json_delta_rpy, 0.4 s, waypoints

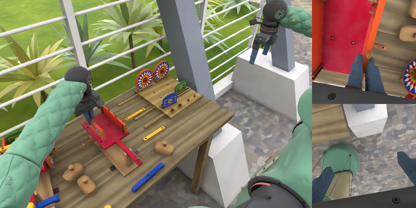R 450 -439 303, 0 0 -100, 0 -100 0, 110. L 747 295 172, 0 0 -100, -1 100 0, 7. Base. Camera 103 526 833, 54 -50 -67, -68 -73 0

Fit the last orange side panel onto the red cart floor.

{"right": {"position": {"x": -0.5, "y": -0.9, "z": -0.5}, "rotation": {"roll": 0.0, "pitch": -0.1, "yaw": 0.0}}, "left": {"position": {"x": -1.0, "y": -1.3, "z": -4.5}, "rotation": {"roll": 0.1, "pitch": -0.4, "yaw": 0.0}, "grip": 0.00}, "base": {"forward": 0.1, "left": 0.0, "turn_left": 0.0}}
